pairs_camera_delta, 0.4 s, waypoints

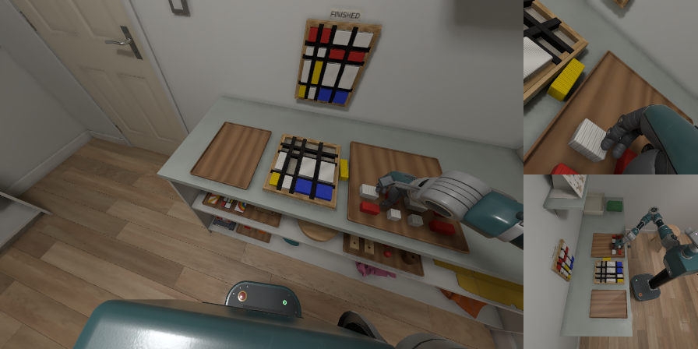R 380 69 549, 1 59 81, 31 -77 56, 36, tips 15 21 125, 24 72 125, 6 71 125, -10 40 66, -21 39 60. Base. Camera 556, 0 -58 -81

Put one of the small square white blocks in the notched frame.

position x=+44 y=+36 z=-17 rotation rx=-0.1 ry=+0.1 rz=+0.0 grip=-3 thumb thumb_x=+0 thumb_y=+2 thumb_z=+0 index index_x=+0 index_y=-1 index_z=+0 middle middle_x=+0 middle_y=-1 middle_z=+0 ring ring_x=+0 ring_y=+0 ring_z=+0 little little_x=+0 little_y=+0 little_z=-1 | base forward=+0 left=+0 turn_left=+0.0
